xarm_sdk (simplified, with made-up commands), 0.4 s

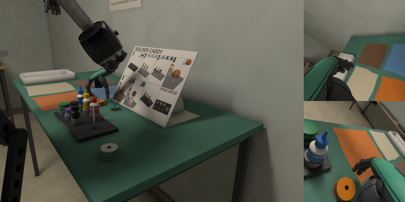R 501 -232 49, 2 0 -100, 28 96 0, 77, tips 15 1 124, 24 93 125, 6 93 125, -10 40 66, -21 39 60. L 597 -20 424, 0 0 -100, -100 0 0, 96, tips 15 12 123, 21 -106 124, 4 -106 125, -13 -107 122, -28 -104 102. Base. Camera -471 -507 334, 95 2 -30, 3 -100 0
right.set_servo_cartesian([501.3, -232.0, 49.3, 179.8, 0.9, 163.9])
right.set_gripper_position(682)
right.move_thumb(14.7, 0.7, 124.4)
right.move_index(23.9, 92.6, 125.2)
right.move_middle(6.4, 92.9, 125.5)
right.move_ring(-9.7, 40.3, 65.8)
right.move_little(-21.0, 39.1, 59.7)
left.set_servo_cartesian([596.6, -19.5, 424.2, -179.8, -0.1, -90.0])
left.set_gripper_position(850)
left.move_thumb(15.1, 12.0, 123.1)
left.move_index(21.1, -105.7, 124.2)
left.move_middle(4.0, -106.2, 125.3)
left.move_ring(-12.6, -106.9, 121.5)
left.move_little(-28.1, -104.4, 102.2)
base.move(0.0, 0.0, 0.0)

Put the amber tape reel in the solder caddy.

right.set_servo_cartesian([501.3, -231.4, 28.1, 179.8, 0.8, 163.9])
right.set_gripper_position(590)
right.move_thumb(14.8, 4.7, 124.4)
right.move_index(23.9, 87.4, 125.2)
right.move_middle(6.3, 88.9, 125.5)
right.move_ring(-10.7, 40.2, 65.8)
right.move_little(-21.0, 39.1, 58.7)
left.set_servo_cartesian([596.5, -19.5, 424.2, -179.8, -0.1, -90.0])
base.move(-0.1, -0.1, 0.0)
